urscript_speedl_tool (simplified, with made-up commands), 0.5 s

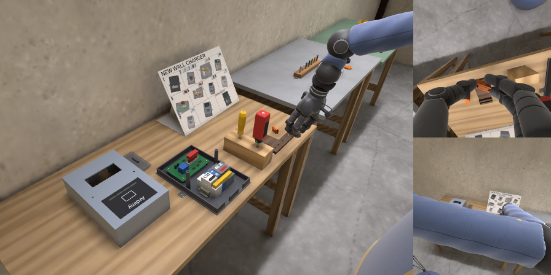R 371 661 935, -13 98 13, -86 -5 -51, 19, tips 0 -22 176, 15 13 175, -15 27 178. Base. Camera 790, 1 60 80, 100 -2 0

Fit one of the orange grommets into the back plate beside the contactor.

speedl(in_tool([0.076, 0.245, 0.004, -0.16, -0.14, -0.55]), a=5)
rq_move(248)
set_thumb([0.000, 0.000, 0.000])
set_index([0.000, 0.000, 0.000])
set_middle([0.000, 0.000, 0.000])
set_base([0.000, 0.000, 0.000])
